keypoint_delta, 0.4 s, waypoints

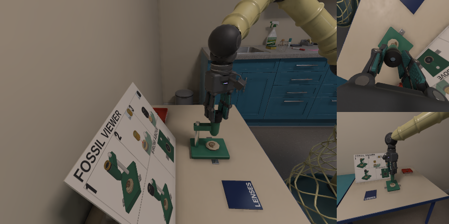R 156 289 497, 1 100 0, -96 1 -29, 39. Camera 456, -2 49 87, 100 4 0

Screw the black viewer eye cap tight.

R499500502519500504480501494
